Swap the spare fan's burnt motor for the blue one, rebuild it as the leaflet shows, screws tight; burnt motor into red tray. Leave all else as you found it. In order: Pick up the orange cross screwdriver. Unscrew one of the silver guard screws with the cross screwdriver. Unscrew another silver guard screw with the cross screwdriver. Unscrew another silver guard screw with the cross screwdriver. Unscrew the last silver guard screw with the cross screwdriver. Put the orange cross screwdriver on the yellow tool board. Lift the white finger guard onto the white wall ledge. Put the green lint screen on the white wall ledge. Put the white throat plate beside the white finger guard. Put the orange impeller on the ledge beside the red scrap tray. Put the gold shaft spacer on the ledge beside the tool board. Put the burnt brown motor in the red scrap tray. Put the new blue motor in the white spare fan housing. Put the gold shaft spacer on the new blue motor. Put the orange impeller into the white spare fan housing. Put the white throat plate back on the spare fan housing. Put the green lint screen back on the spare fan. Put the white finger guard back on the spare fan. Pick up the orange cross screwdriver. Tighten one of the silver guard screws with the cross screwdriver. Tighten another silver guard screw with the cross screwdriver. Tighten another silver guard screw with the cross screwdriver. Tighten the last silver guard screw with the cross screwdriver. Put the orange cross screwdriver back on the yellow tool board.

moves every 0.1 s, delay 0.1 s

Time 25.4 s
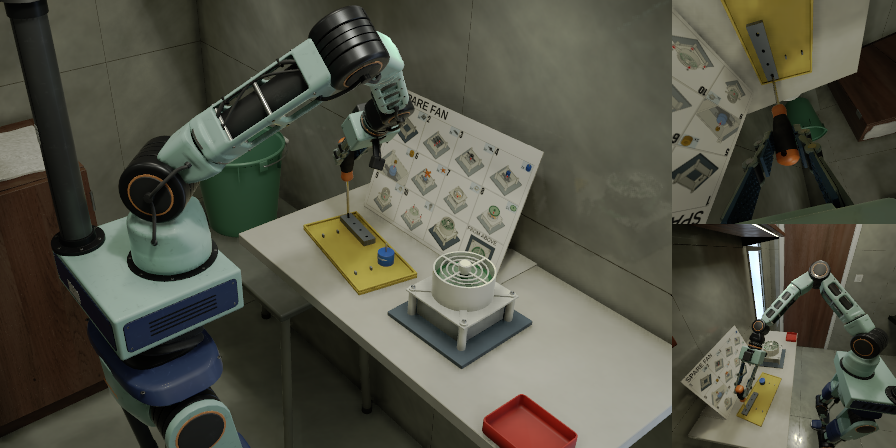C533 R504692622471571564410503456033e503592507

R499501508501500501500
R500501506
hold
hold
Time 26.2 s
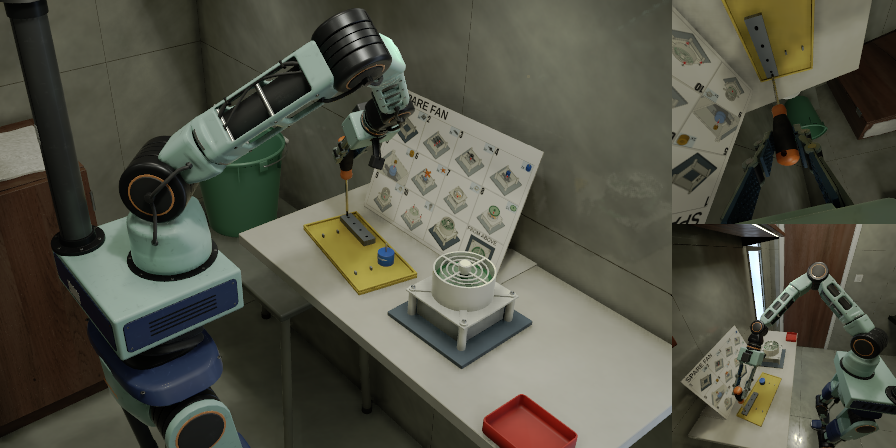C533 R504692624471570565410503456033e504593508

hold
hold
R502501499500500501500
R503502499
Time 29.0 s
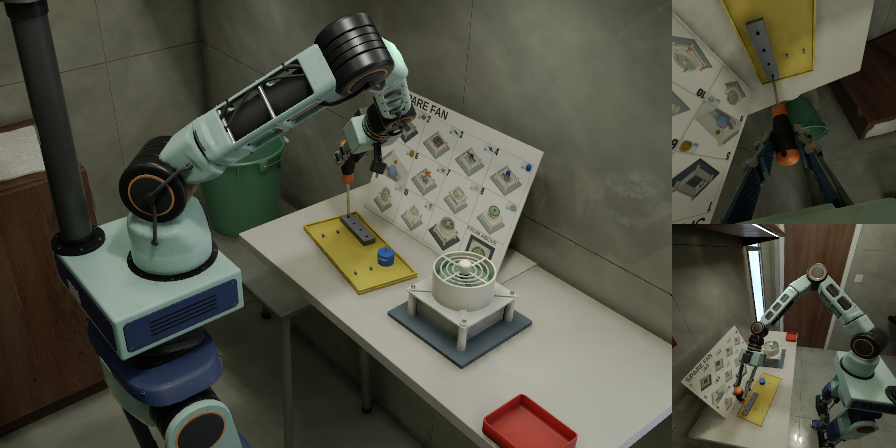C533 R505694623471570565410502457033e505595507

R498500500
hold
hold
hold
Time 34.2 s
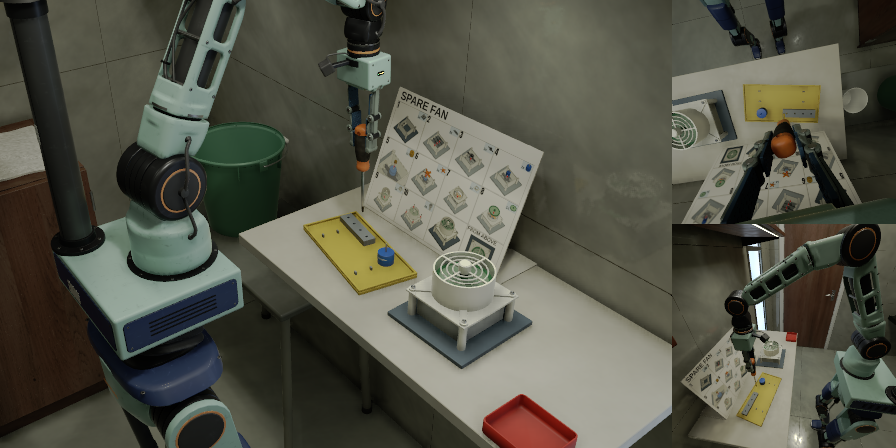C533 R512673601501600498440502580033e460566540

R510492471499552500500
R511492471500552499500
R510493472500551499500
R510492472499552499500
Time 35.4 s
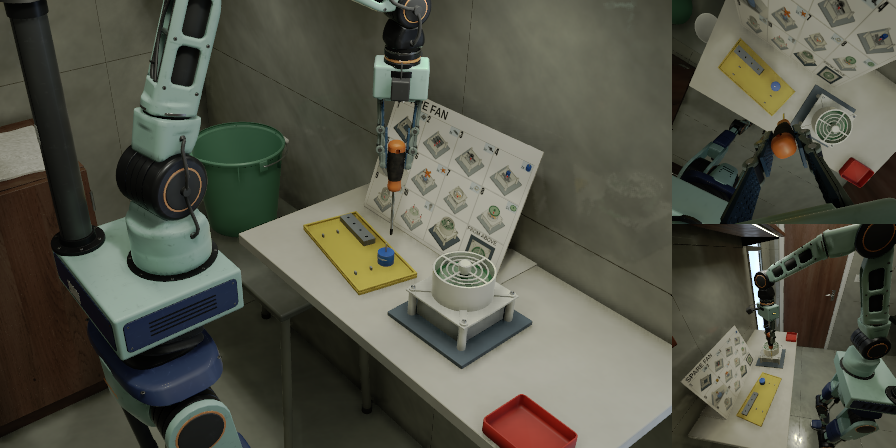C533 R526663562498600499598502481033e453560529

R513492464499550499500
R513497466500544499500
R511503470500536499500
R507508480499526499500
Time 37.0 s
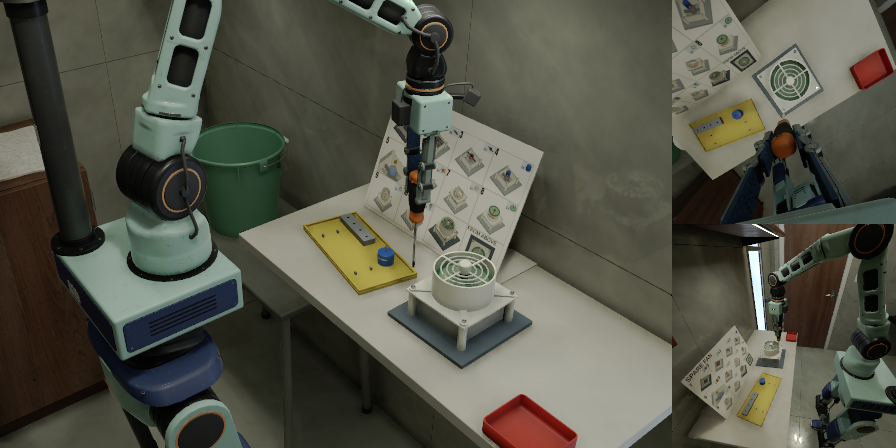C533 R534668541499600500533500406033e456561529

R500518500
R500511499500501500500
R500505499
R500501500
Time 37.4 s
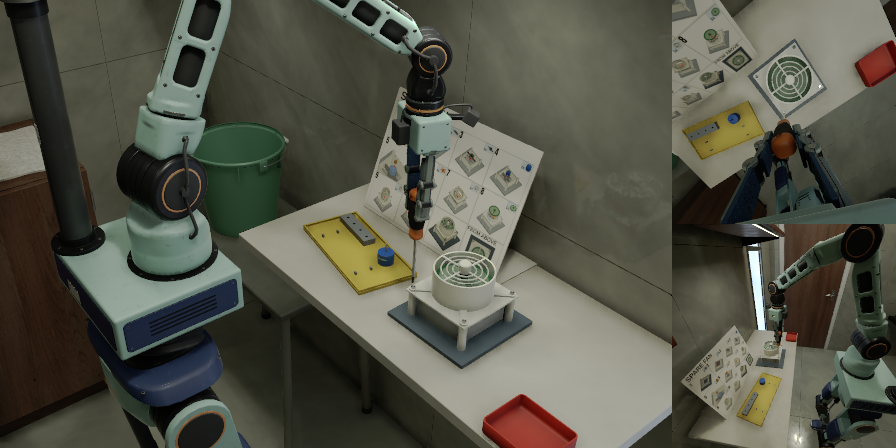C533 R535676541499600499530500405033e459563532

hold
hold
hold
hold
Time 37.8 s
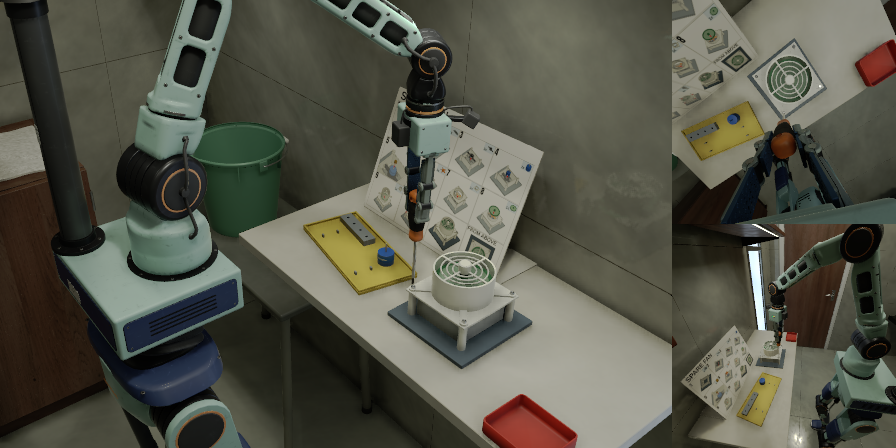C533 R535677541499600500530500405033e459563532

hold
R500501500
R500503500
R500504500
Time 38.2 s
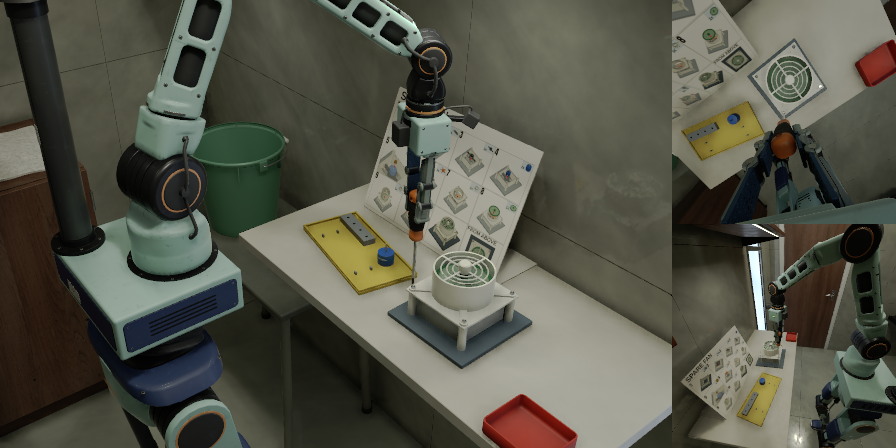C533 R535677541499600500530500405033e459563532

R500503500
R500502500
R500502500
hold
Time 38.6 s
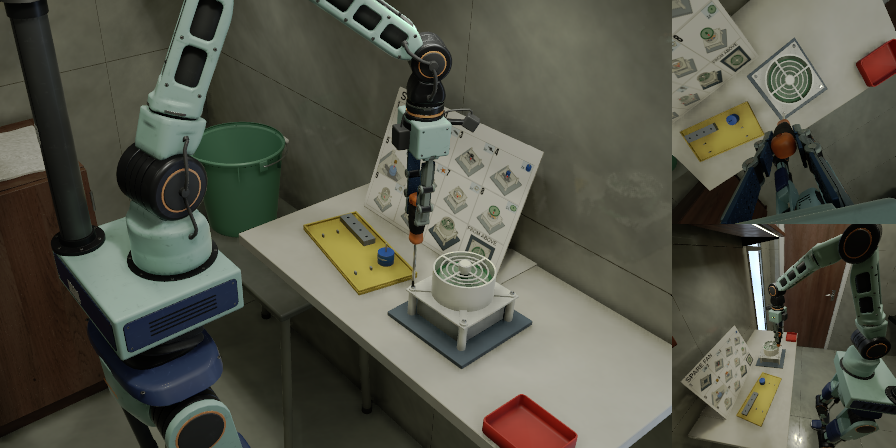C533 R535678541499600500530500405033e460563532

hold
hold
R500502500501479500500
R500502499500457500500
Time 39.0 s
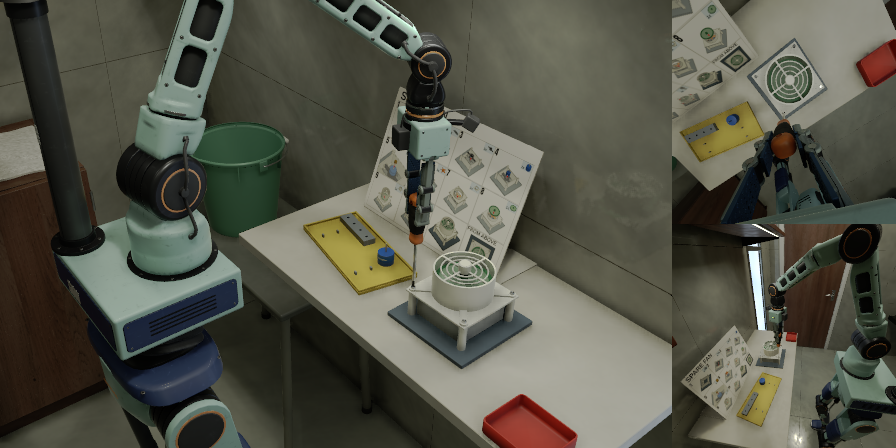C533 R535678541499600500530500405033e460563532

R500502500500449500500
R500502500500448500500
R500502500500448500500
R500502499501448501500
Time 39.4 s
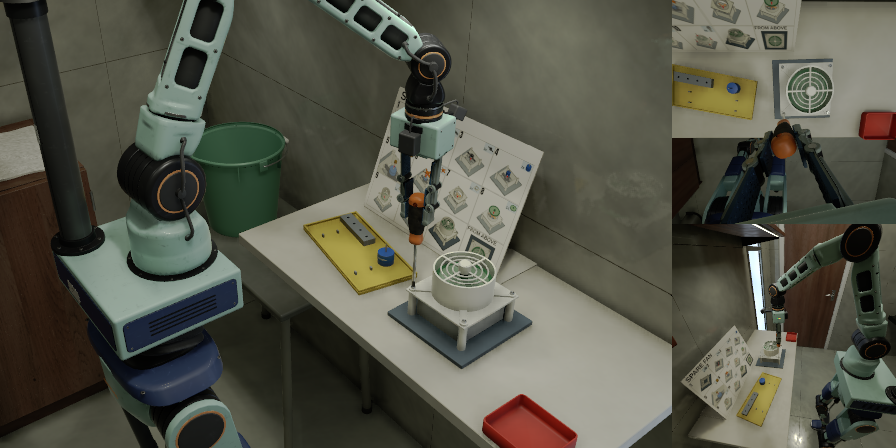C533 R535678541500600499585500447033e461563529

R500502500501449501500
R500501500500452500500
R500498501500474500500
R500494500500499501500
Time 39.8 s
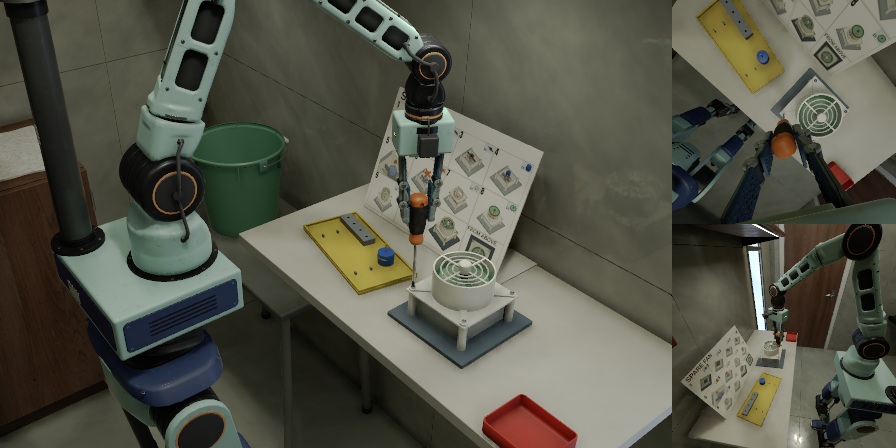C533 R535678541500600500598500521033e461562526

R500494500500524501500
R500498499500541500500
R500500500500548499500
R500500500500549500500
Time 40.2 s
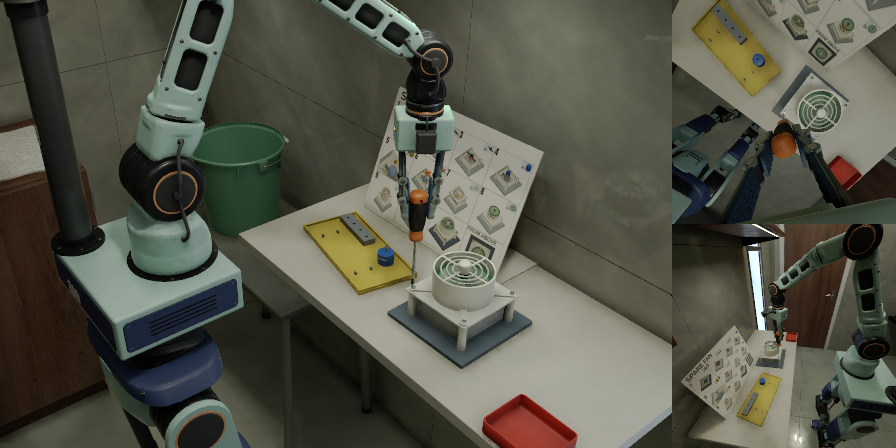C533 R535677541499600500600501493033e460562527

R499499500500549500500
R500500501500550500500
R499500501500549500500
R500500500500545500500
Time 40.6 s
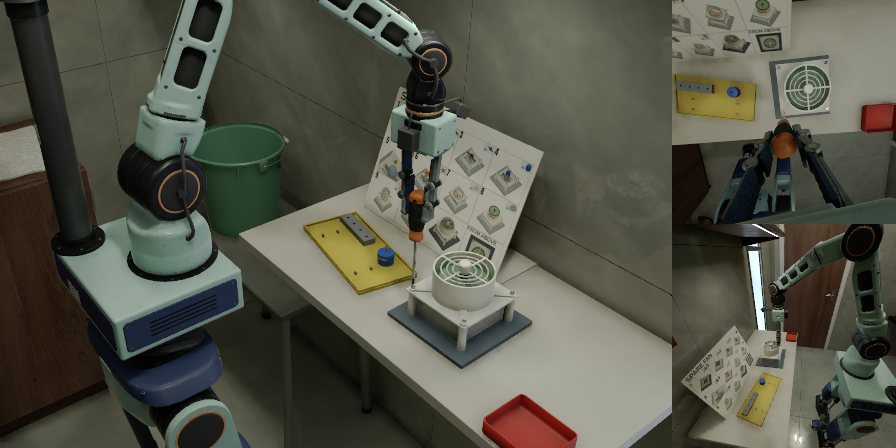C533 R535677541499600500568501426033e460563530

R500500499500528500500
R500500500
hold
hold
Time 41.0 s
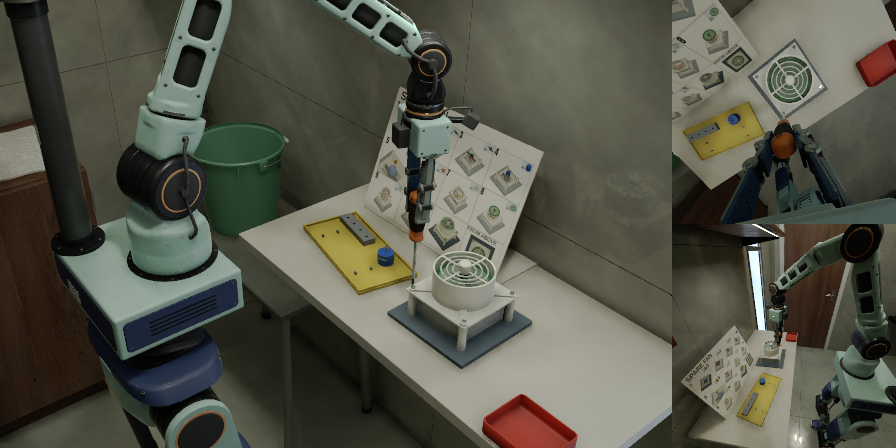C533 R535677541499600500530501405033e459563532

R500503500499500500500
R500507499499496500500
R500505500500477500500
R500502499500456500500
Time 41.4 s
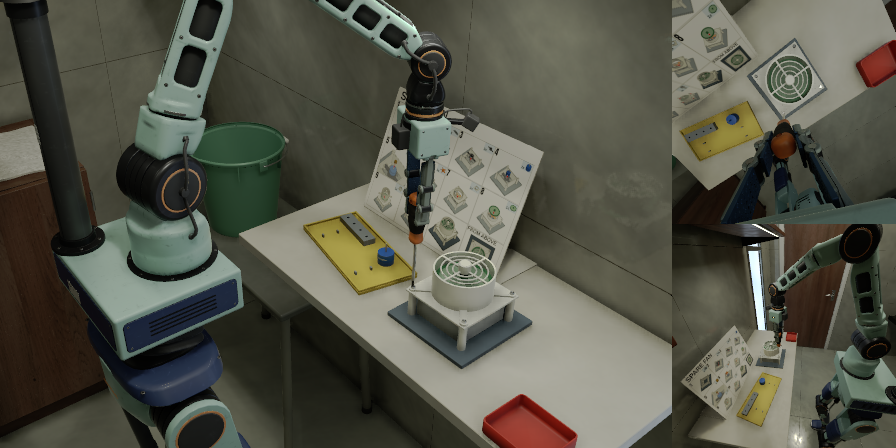C533 R535678541499600500533500405033e460563532

R500502500500446500500
R500502500500444500500
R500502500500443500500
R500502500500443501500
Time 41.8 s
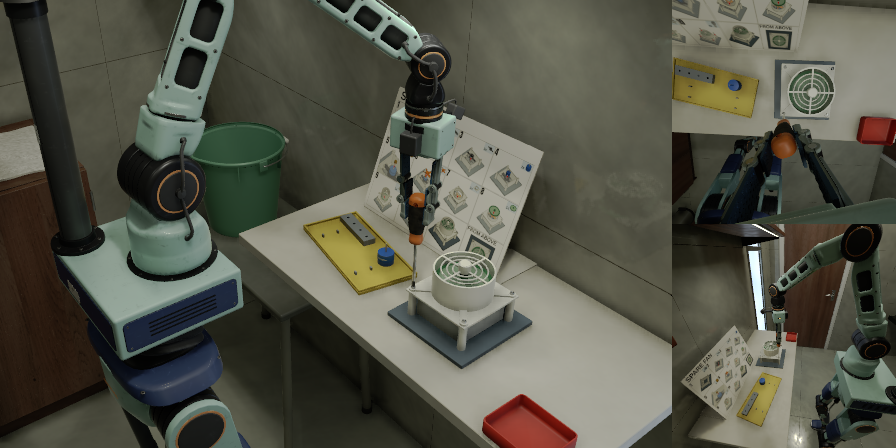C533 R535678541500600499588500453033e460563529

R501502500500444501500
R500502500500444501500
R500502500500443500500
R500502500500444500500
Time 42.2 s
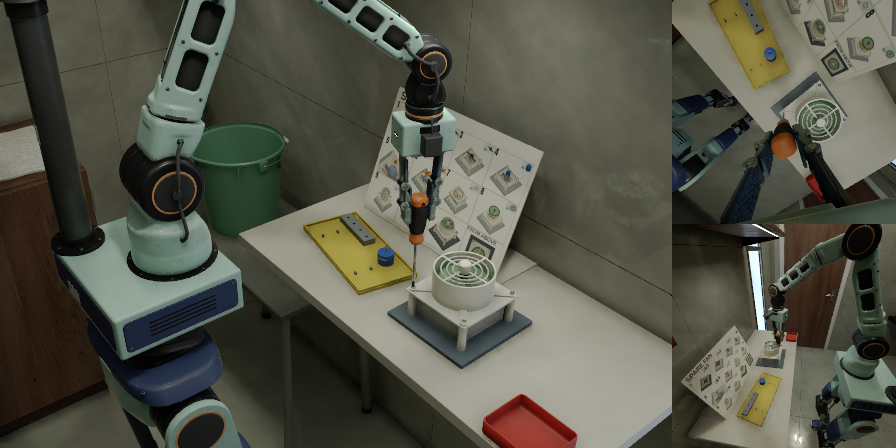C533 R535678541500600499593500537033e461562526

R500502501500444501500
R500502501500444501500
R500502500500444501500
R499502500500443500500
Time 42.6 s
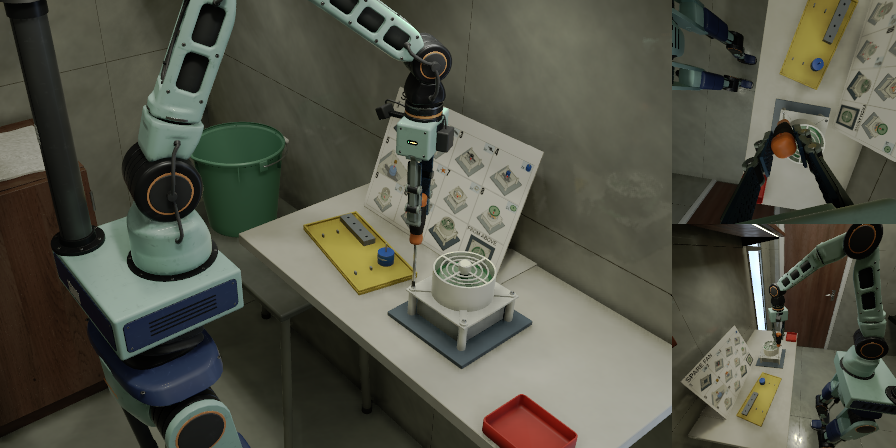C533 R535678541500600500534500594033e462562522

R499502500500443500500
R500502501500444501500
R500502501500444501500
R500502500500443501500
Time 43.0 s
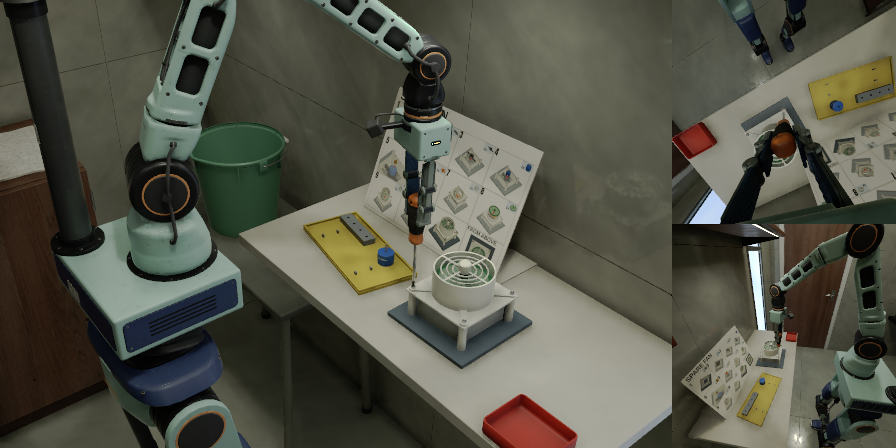C533 R535678541500600501451500587033e463562520

R499502500500444500500
R499502500500444500500e504501490
R499502500500443500500
R500501500500448501500
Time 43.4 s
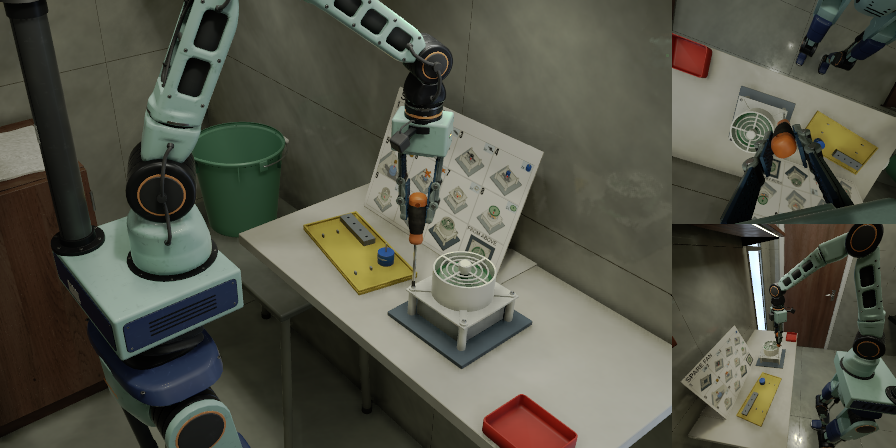C533 R535678541500600501402500520033e464562516

R500498500500470501500
R500494500500499500500
R499494500500527500500
R499497500500546500500
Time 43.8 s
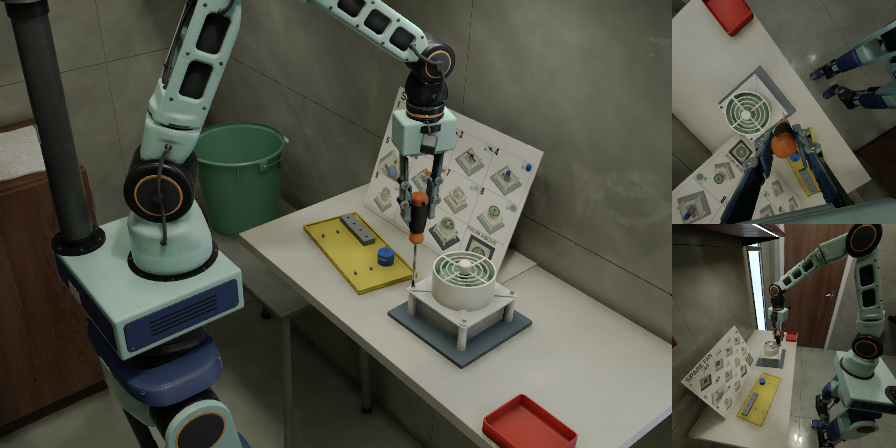C533 R535677541499600501403500477033e464562514

R501500500500553500500
R501500500500555500500
R500500500500555500500
R500499500500554500500
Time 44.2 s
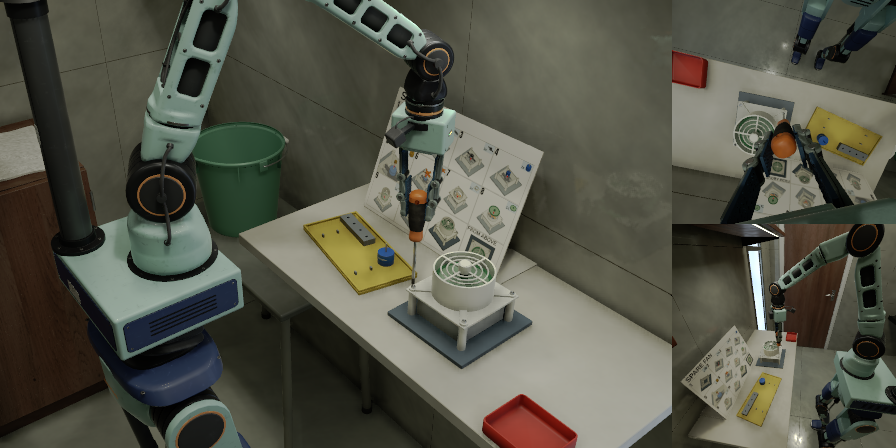C533 R535677541500600501414499551033e463562517

R500499500500555500500
R501500500500555500500
R500500500500555500500
R500500500500556500500
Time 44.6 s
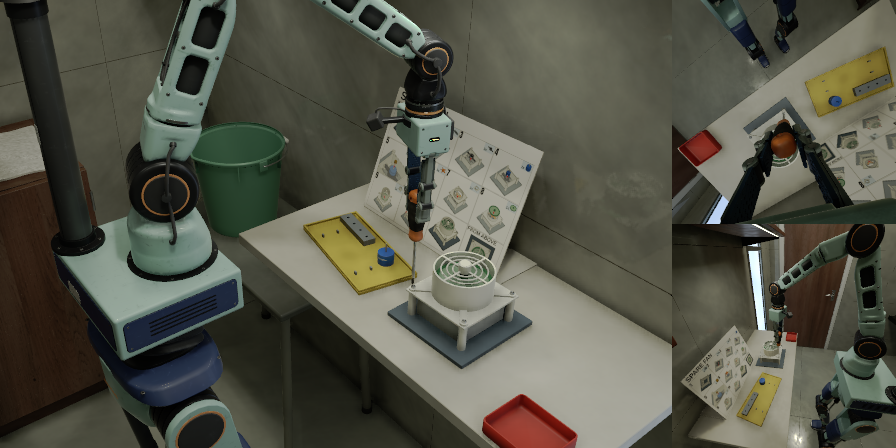C533 R535677541500600500480499598033e462562520

R500500500500555499500
R500500500500555500500
R500499499500555500500
R500500499500555500500
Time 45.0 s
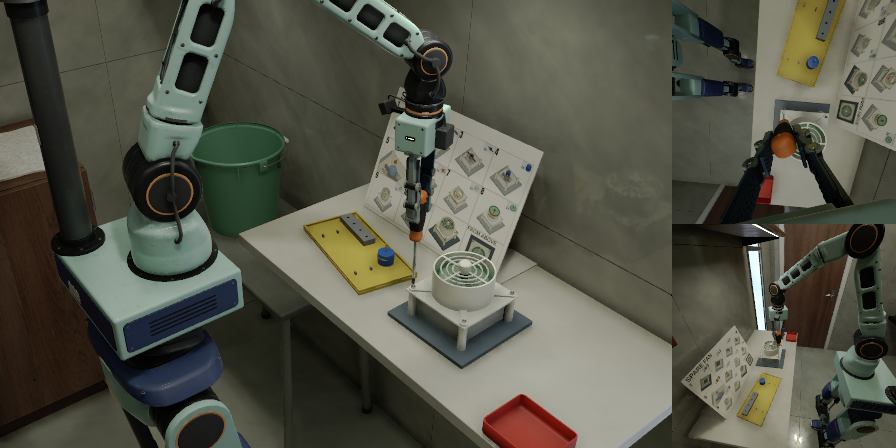C533 R535677541500600500560500580033e461562522

R499500500500555500500
R499500500500555500500
R500500500500555500500
R500500500500555500500
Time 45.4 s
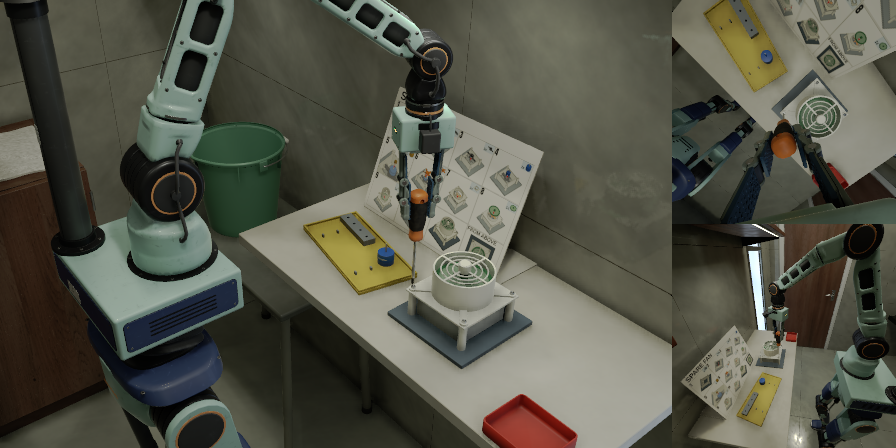C533 R535677541499600500600501508033e461562525

R500500500500556500500
R500500500499555500500
R500499500499556500500
R500499500500551499500
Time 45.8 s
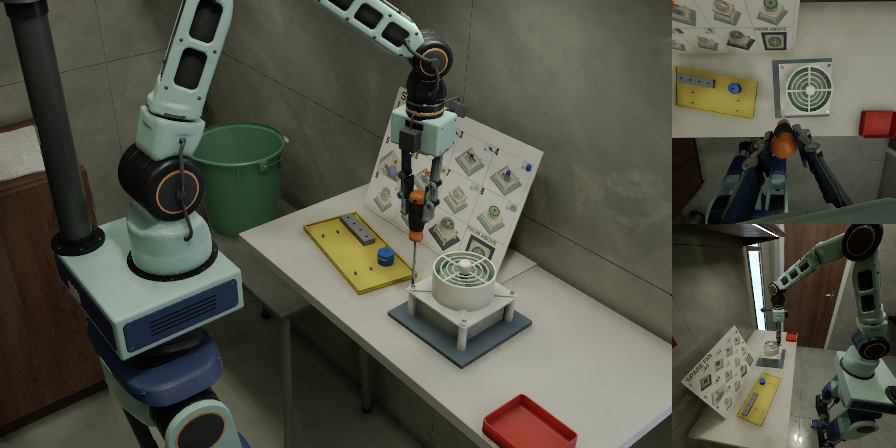C533 R535677541499600500572501430033e460563529

R499500500500532499500
R499500500500511500500
hold
hold
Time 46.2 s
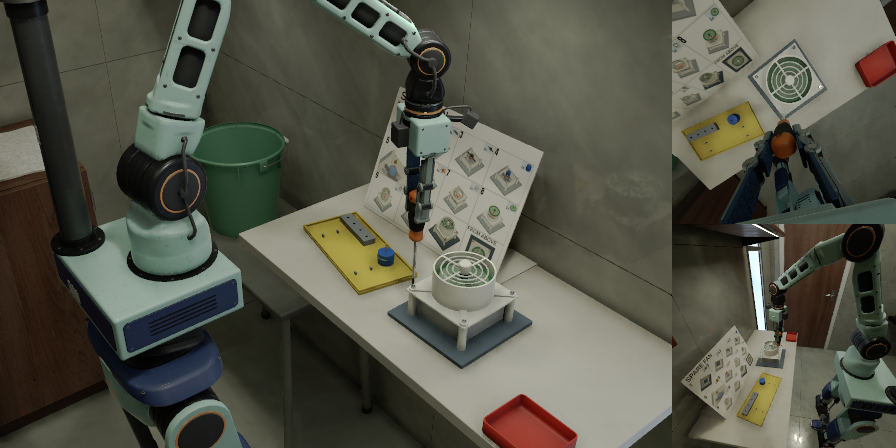C533 R534677541499600500530500405033e459563531

hold
R500504500
R500507500500496500500
R500505500500477500500
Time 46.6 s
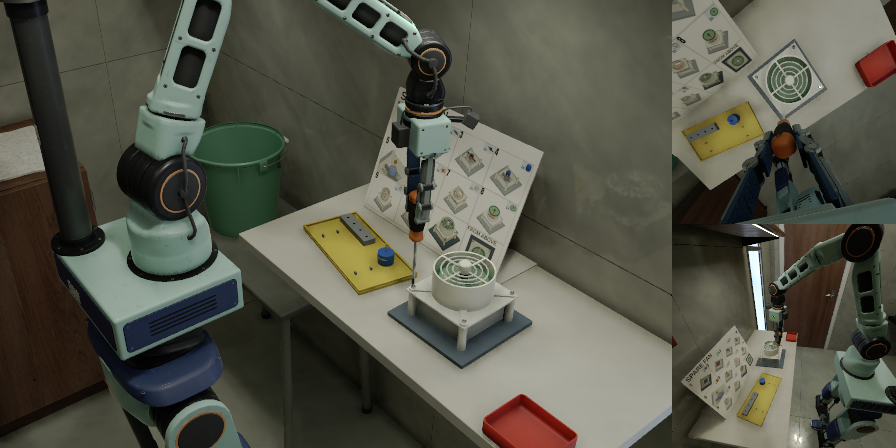C533 R535677541499600500530500405033e460563531

R500502500500456500500
R500502500500445500500
R501502500500443500500
R500502500500443501500
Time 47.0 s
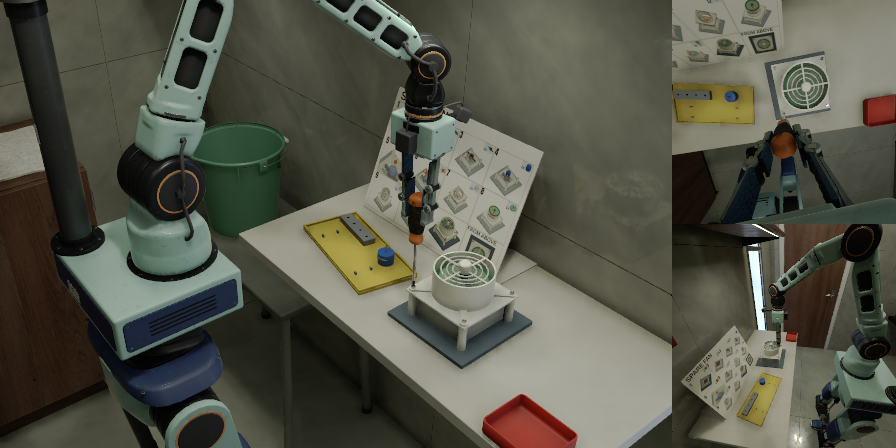C533 R535678541500600499576500435033e460563529

R500502500500444500500
R500502500500444500500
R500502500500443500500
R501502500500443501500
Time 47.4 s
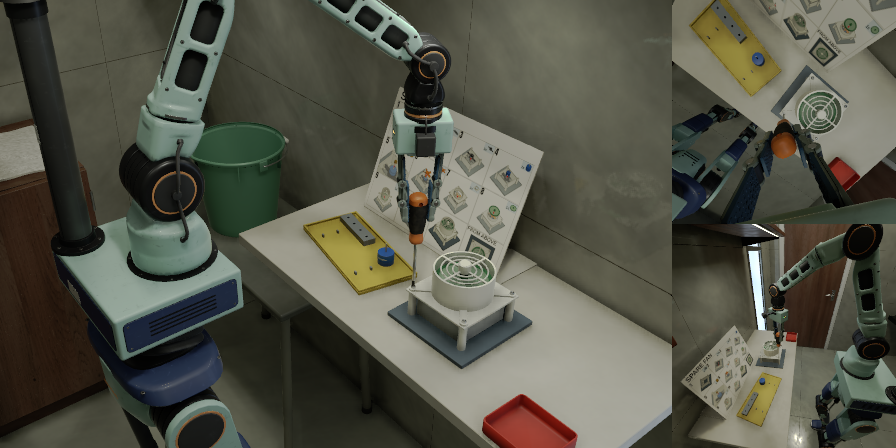C533 R535678541500600499599500515033e461562525

R501502500500444501500
R500502500500444500500
R499502500500443500500
R500502501500443500500
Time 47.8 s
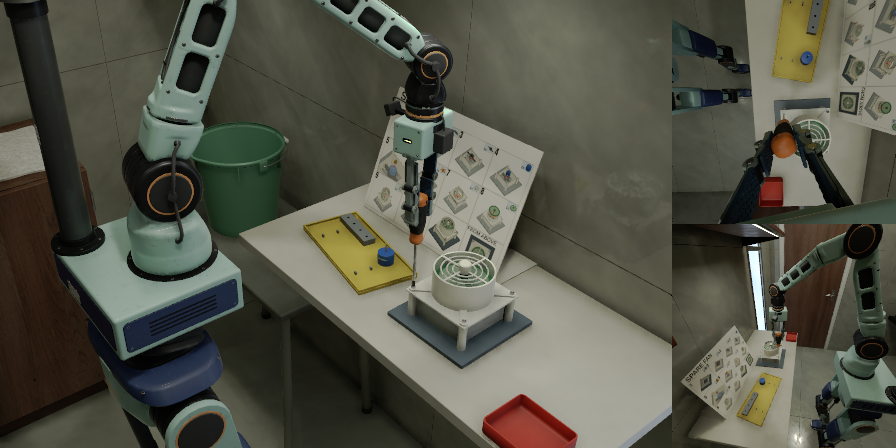C533 R535678541500600500554500584033e462562522

R500502501500444501500
R500502501500443501500e504501490
R499502500500443500500
R499502500501443500500
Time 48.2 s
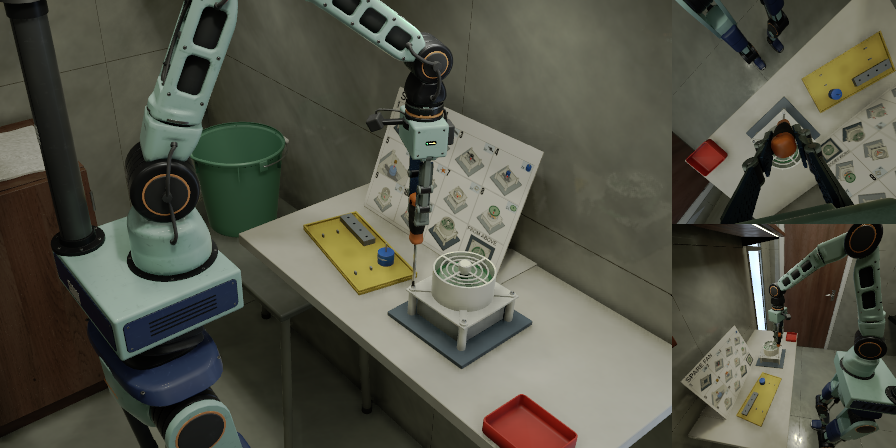C533 R535678541500600500472500596033e463562519

R500502500500444500500
R500502501500443501500
R500502500500443501500
R499502500500444500500
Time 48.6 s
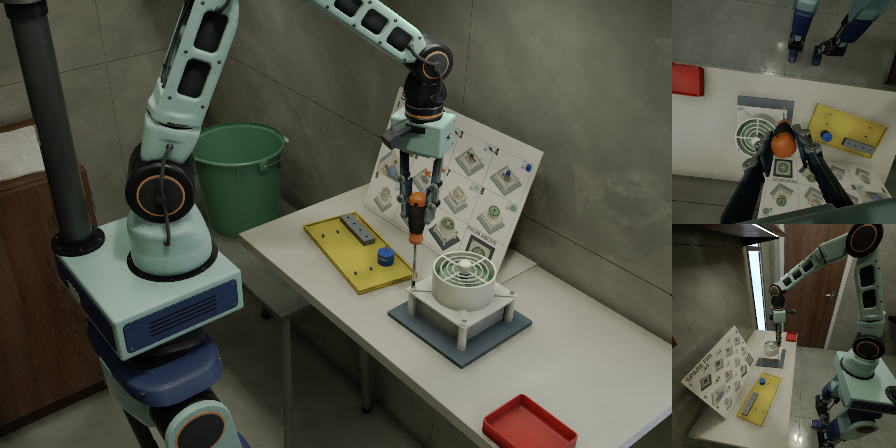C533 R535678541500600501409499540033e464562516

R499501500500448500500
R499498500500470500500
R500494500500498500500
R500494500500526500500
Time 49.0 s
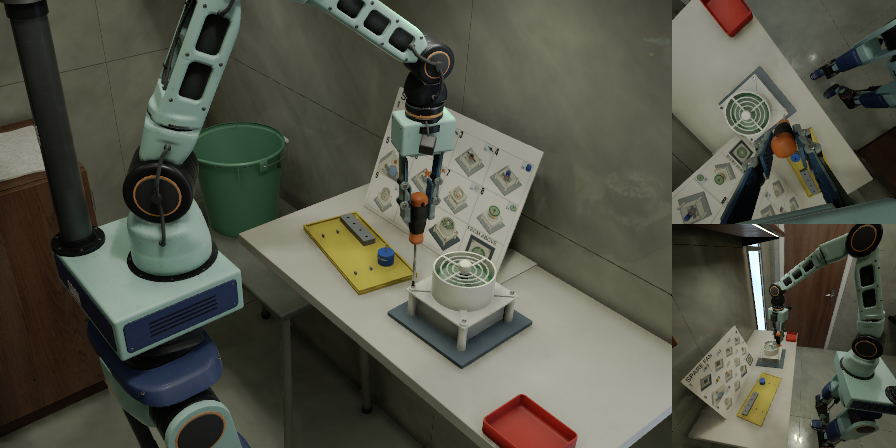C533 R535678541499600501404500474033e464562514

R500497500500546500500
R500500500500554500500
R500500500500555500500
R500500500500555500500
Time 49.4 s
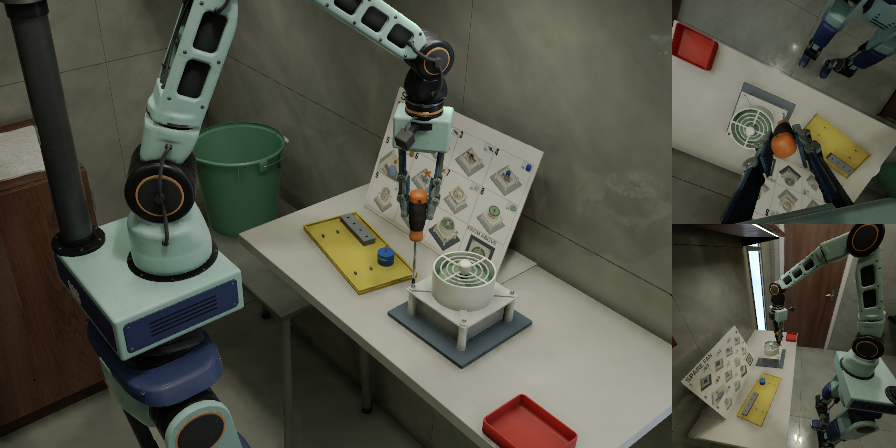C533 R535677541500600501405499531033e463562516

R501499500500555500500
R501499500500556500500
R500500500500555500500
R500500500500555500500
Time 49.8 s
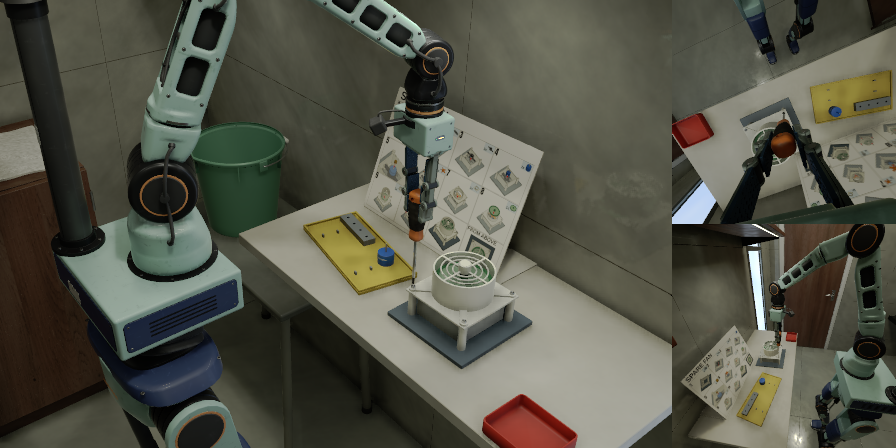C533 R535676541500600500460500592033e462562518

R500500499500555500500
R500500499500556500500
R500500500500556499500
R500500500500555499500
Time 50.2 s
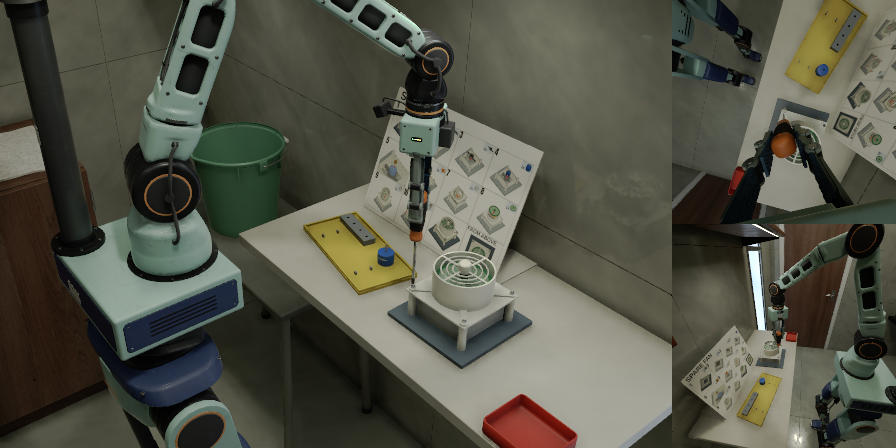C533 R535677541500600500542500591033e462562521

R499499500500555500500
R499500500500555500500
R500500500500556500500
R500500500500556500500
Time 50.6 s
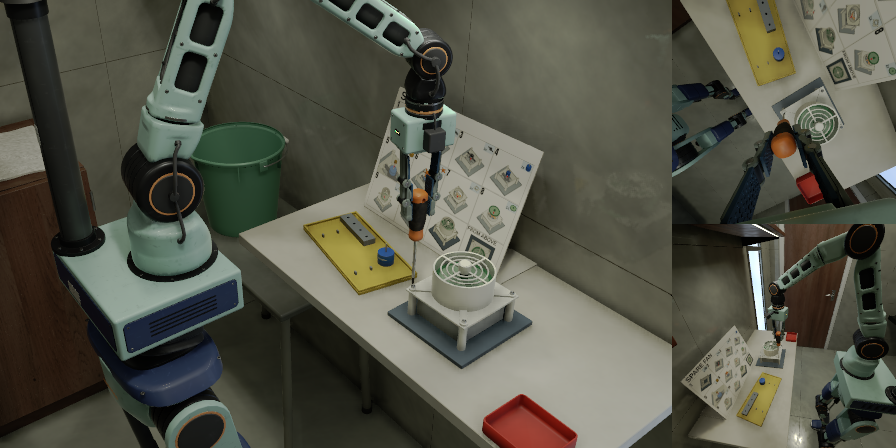C533 R535677541500600500596500529033e461562524

R500500500500555500500
R500500500500555500500
R500500500500555500500
R499499500500555500500
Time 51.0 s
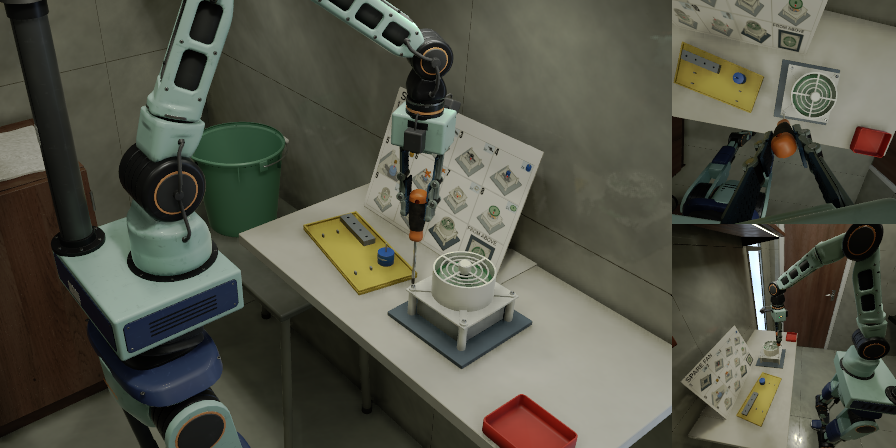C533 R535677541499600500585501447033e460562527

R499499500500552500500e499499503
R500500500499532500500
hold
R500500500500501500500
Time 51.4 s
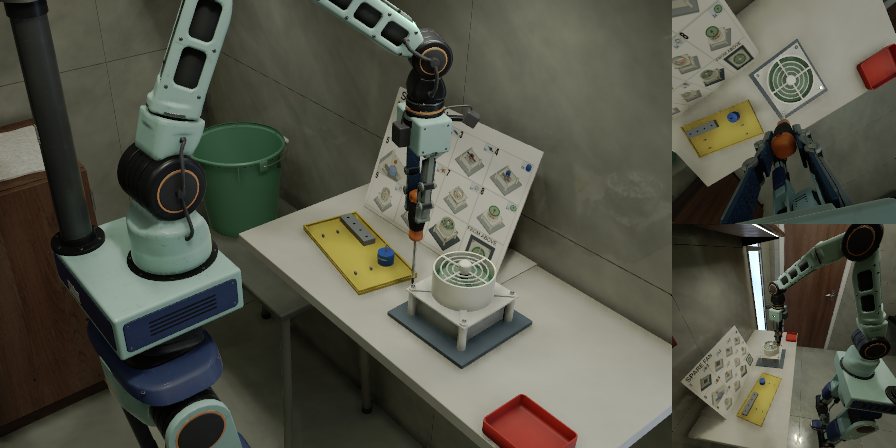C533 R535677541499600500531500405033e460562529

hold
R500500500
R500503500
R500506500500496500500
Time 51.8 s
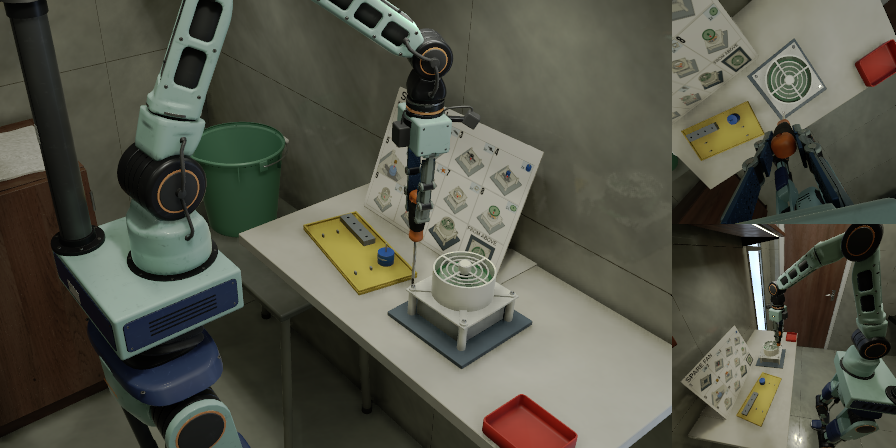C533 R535677541499600500530500405033e460562529

R500505500500477500500
R500502500500456500500
R500501500500446500500
R500501500500444500500
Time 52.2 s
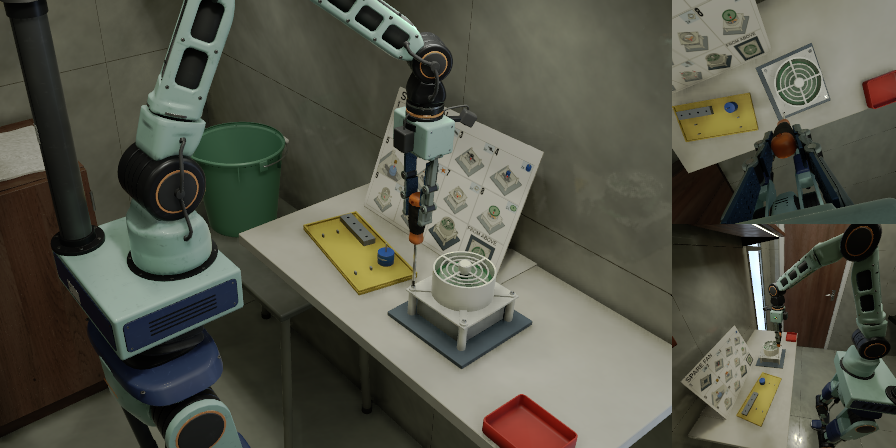C533 R535678541499600500561500421033e461563528

R500501500500443500500
R500501500500444500500
R500501500501444500500
R500501500501443500500
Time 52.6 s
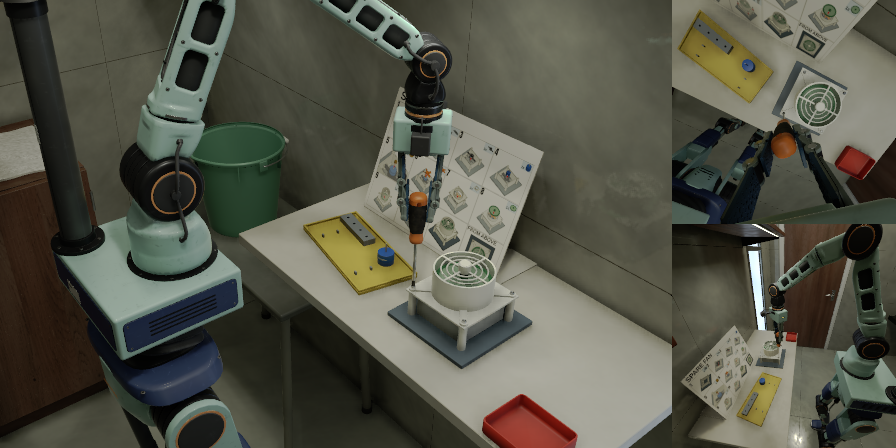C533 R535678541500600499600500494033e461562525

R501501500500444500500
R501501501500444500500
R501501501500444500500
R500501501500444500500
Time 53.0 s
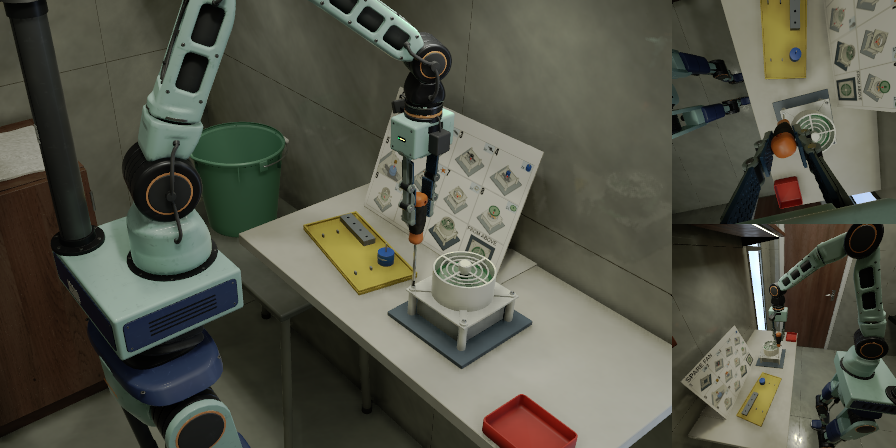C533 R535678541500600500569500572033e462562522

R500501501500444500500
R500501501500444500500
R500501500500444500500
R500501500500444500500
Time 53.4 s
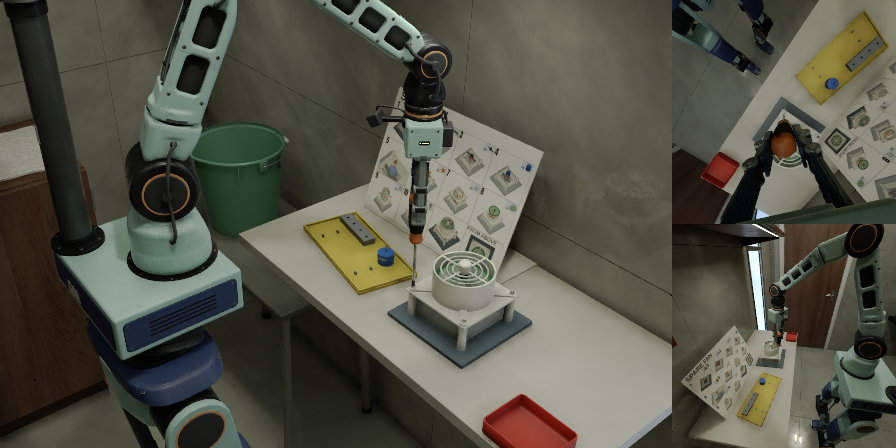C533 R535678541500600500492500600033e463562519

R500501501500444500500
R500501501500444500500
R500502501500444501500
R500502500500444501500
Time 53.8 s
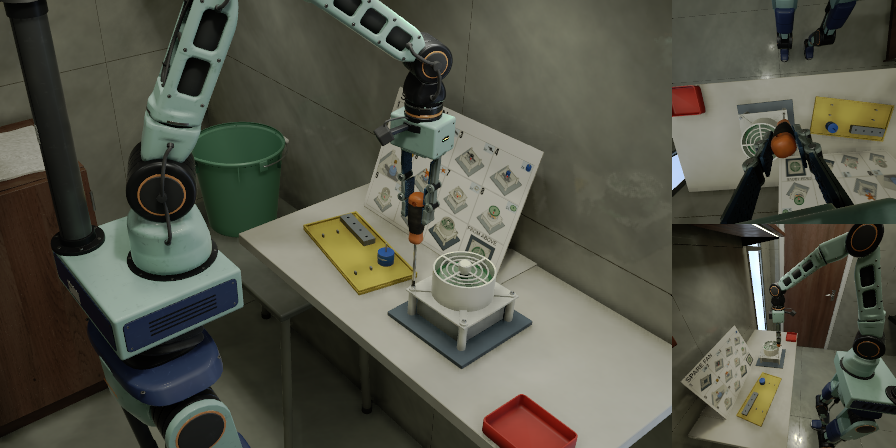C533 R535678541500600501419500559033e463562517

R499501500500444500500e504501489
R499501500501448500500
R499497500501471501500
R500494500500498501500
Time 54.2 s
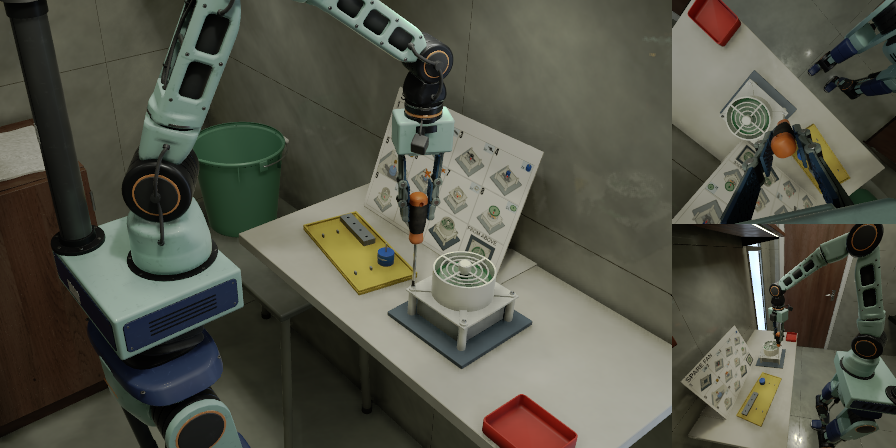C533 R535678541500600501402500480033e465562513

R499495501500526500500
R500498500500546500500
R501499500500554500500
R501500500500555500500
